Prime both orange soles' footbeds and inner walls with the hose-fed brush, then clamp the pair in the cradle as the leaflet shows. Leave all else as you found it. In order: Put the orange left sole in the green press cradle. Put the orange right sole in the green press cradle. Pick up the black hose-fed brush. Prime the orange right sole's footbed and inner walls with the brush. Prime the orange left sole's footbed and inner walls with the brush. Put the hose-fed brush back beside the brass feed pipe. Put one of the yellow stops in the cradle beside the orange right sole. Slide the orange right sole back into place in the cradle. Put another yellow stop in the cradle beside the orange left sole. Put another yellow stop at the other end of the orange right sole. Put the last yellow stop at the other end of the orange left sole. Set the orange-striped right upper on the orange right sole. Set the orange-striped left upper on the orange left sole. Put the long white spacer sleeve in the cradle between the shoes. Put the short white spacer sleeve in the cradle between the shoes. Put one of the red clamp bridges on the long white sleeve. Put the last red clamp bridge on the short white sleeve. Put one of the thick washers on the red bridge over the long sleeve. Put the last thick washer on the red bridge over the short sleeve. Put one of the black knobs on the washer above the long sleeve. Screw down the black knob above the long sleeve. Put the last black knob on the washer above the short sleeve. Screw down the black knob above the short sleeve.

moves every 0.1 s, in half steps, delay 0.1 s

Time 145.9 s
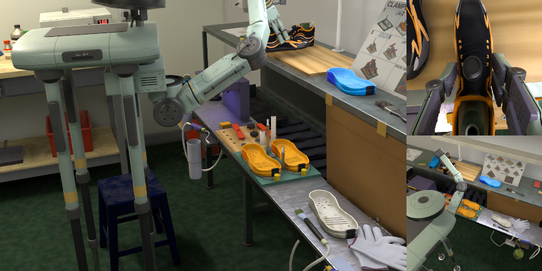C522 R571606765545588515520507402044e538603681

R389494471505506507500
R389498471505510509500e495484474
R391502472505520513500e484468474
R400504471504528516500e478460476
R415508474504534518500e478462482
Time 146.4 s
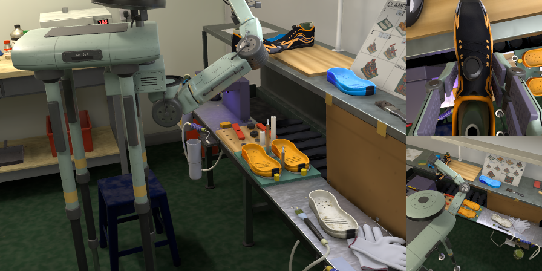C522 R545607758541590515509512401044e537600675

R435512475502536516500e482470485
R453516471501536515500e485478484
R461522465500538513500e490484478
R474530454499538509500e494492468
R487538443497540503500e497496458
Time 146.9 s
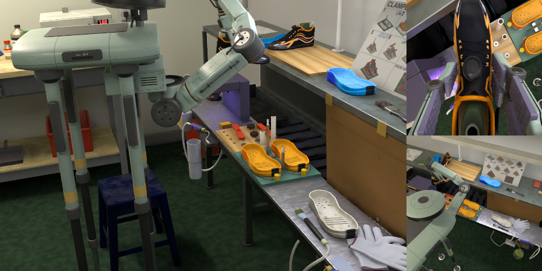C522 R531612750533594504476513404044e533593670

R501544434494540500500e498498449
R509548426492538496500
R512552425492538496500
R512550425492538496500
R512550425490538497500
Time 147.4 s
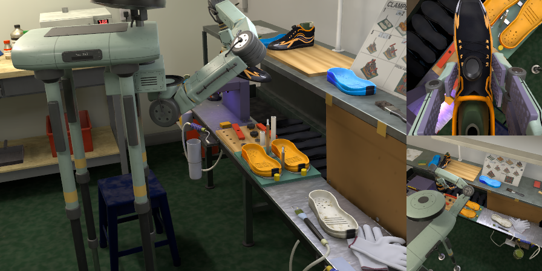C522 R532625732533593488444509418044e533593657

R512550425490538495500
R512552425490538495500
R512550425492538496500e492510452
R515550422492538496500e492514450
R518550416490538495500e490514446
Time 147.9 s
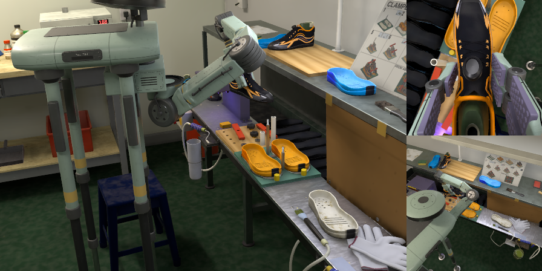C522 R536639712529591469420506441044e530594644

R525544407488534496500e485512444
R532538403487530499500e477508438
R537530401485526501500e471504440
R539530404485524501500e471504445
R514542430494518502500e480514452
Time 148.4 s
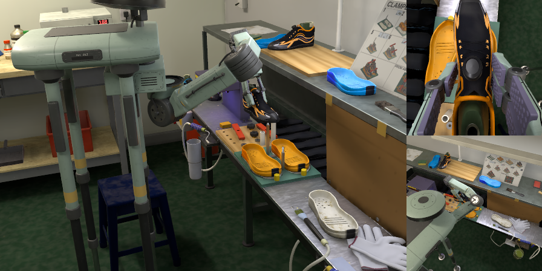C522 R544651688520585452406502465044e526597628

R489556464506512504500e490524461
R477548489508506504500e499522475
R481532501508502504500
R489514504
hold
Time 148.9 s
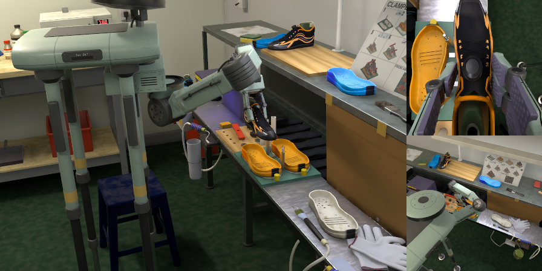C522 R542663680513588454404500473044e523603619

hold
hold
R501516502
R503538501
R505562502
R505576502
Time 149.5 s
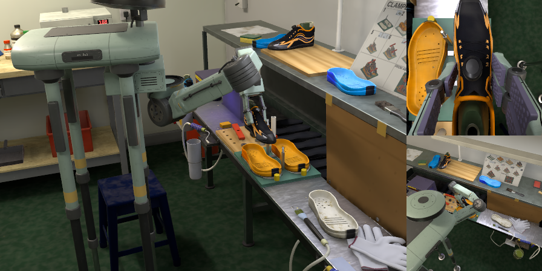C522 R542668681513588454404500473044e525605620

R503576501
R501568502e523536504
R498554501
R498548501
R498538501
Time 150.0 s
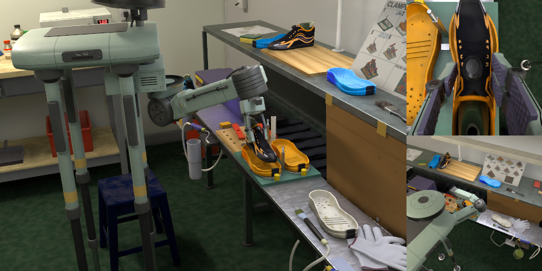C522 R543685681513588454404500473044e530612621

R499532503
R501526502
R500518500
R500508500
hold
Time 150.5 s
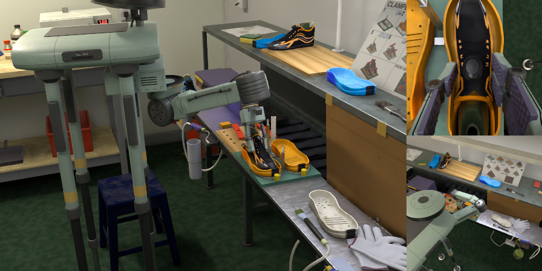C522 R543694681513588454404500473044e533616622

hold
R500498500500500500500
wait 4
R500498500
hold
hold
R500500500500500500532
hold
hold
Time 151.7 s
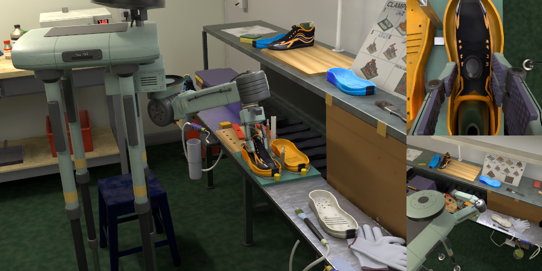C522 R543694681513588454404500473046e533616622

hold
hold
hold
hold
hold
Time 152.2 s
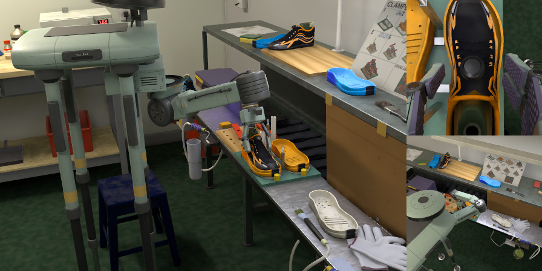C522 R543694681513588454404500473076e533616622

hold
hold
R500482500
R500460500502502499500
R499428498
R498406501500500500500
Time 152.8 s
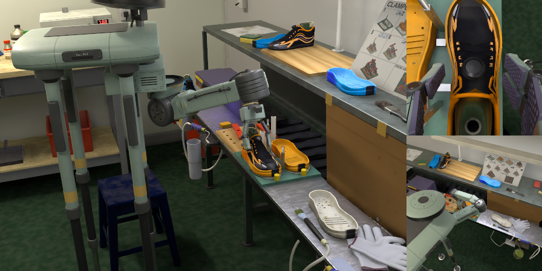C522 R543690681513588454404501473076e531614621

R494402519501490497500
R491410538502480495500e489464517
R487422556504472492500e502472529
R485432568505466490503
R482440573507462489500
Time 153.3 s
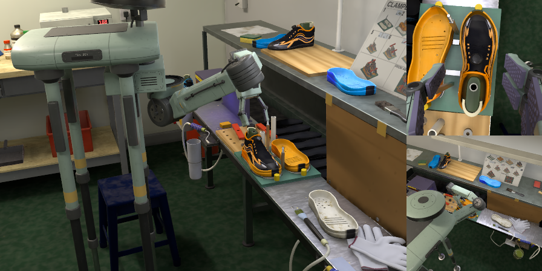C522 R540665689524588460409506459076e527602625

R481442574507462489500
R482442571507462489500
R482442571507462489500
R484442570507462489500e507486536
R484442570507464491500e507488536
